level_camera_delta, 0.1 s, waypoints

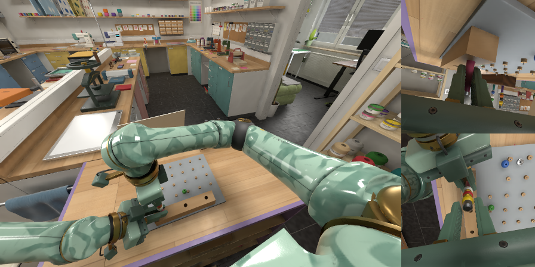R -128 389 171, 0 100 0, -47 0 88, 21. L -129 489 171, 67 57 47, -57 0 82, 10. Base. Head -25 41. Camera 552, 0 65 76, 100 0 0

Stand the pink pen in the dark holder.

R499500500500498500500 L500500500501499500490 B500501500 E501500
